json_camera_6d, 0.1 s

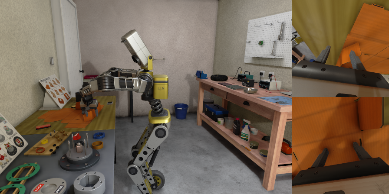R -509 117 1586, -18 95 25, 3 -25 97, 80. L -389 128 1367, 3 78 62, -100 0 4, 62. Base. Camera 514, -1 -97 -24
{"right": {"position": [-0.509, 0.117, 1.586], "rotation": [-0.984, -0.179, -0.015, 0.030, -0.247, 0.969], "gripper": 0.080}, "left": {"position": [-0.389, 0.128, 1.367], "rotation": [-0.029, 0.621, -0.783, -0.999, 0.002, 0.039], "gripper": 0.062}, "base": [0.000, 0.000, 0.000]}

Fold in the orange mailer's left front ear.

{"right": {"position": [-0.509, 0.140, 1.592], "rotation": [-0.986, -0.169, -0.007, 0.038, -0.261, 0.965], "gripper": 0.080}, "left": {"position": [-0.412, 0.122, 1.394], "rotation": [-0.027, 0.621, -0.784, -0.999, 0.001, 0.035], "gripper": 0.062}, "base": [0.000, 0.000, -0.001]}
